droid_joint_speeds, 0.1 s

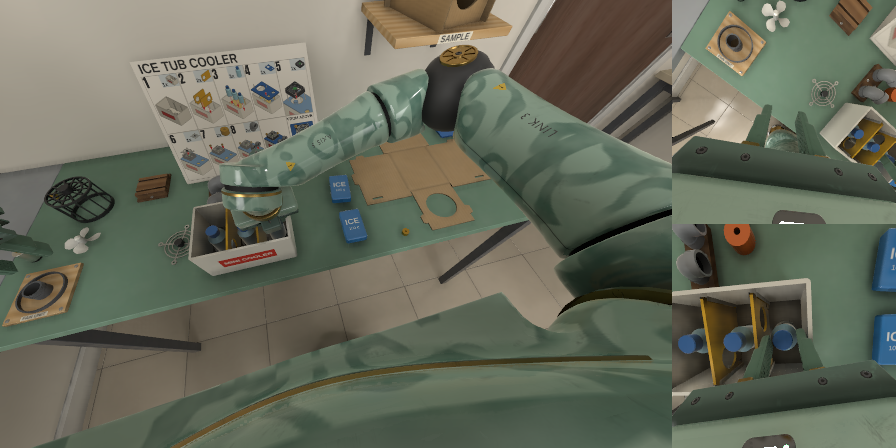R joints 97 6 -106 103 -144 91 70, 450 43 87, 35 4 -93, 11 -99 0, 34. L joints 105 86 -89 133 -136 108 35, 399 388 211, 27 12 -95, 41 -91 0, 34. Torso joints 297. Base. Camera 148 -19 517, 50 -15 -85, -28 -96 0

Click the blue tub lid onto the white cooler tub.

[0.30, 0.13, 0.22, 0.21, 0.28, 0.22, -0.12, 0.69, 0.00, 0.01, 0.00, 0.01, 0.00, 0.01, 0.00, 0.69, 0.000, 0.000, 0.000, 0.00]
